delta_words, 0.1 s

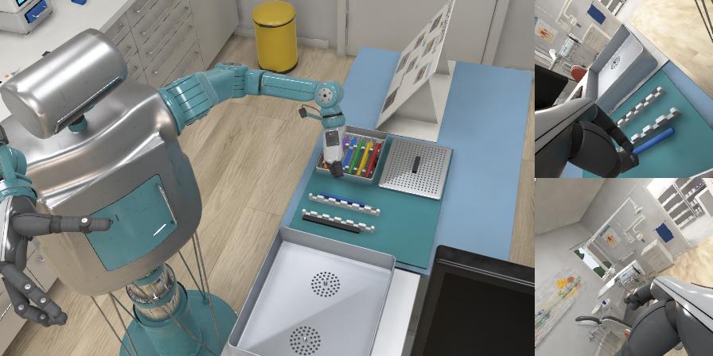R -271 527 344, 95 10 -30, -31 11 -94, 96, tips 15 -12 123, 21 106 124, 4 106 125. L 95 1142 1012, 20 98 0, 9 -2 100, 0, tips 15 -38 124, 16 -55 125, 6 -43 74. Base. Camera 1233, -7 75 66, 100 9 0

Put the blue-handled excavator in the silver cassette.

R right 0 L left 1 down 7 near 13 tipnear 4 cw 9 tipleft 6t500500500i500499500m500500500 B500500500
